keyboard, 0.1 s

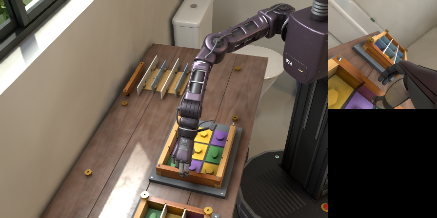R 7 998 799, -1 100 -3, -33 -3 -94, 32, tips 12 17 105, 20 61 106, 6 62 106, -8 35 54, -18 33 48. Base. Camera 1076, -5 67 74, 100 7 0

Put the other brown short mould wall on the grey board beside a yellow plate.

> a8 r4 w20 e3 x1 little 0 0 1
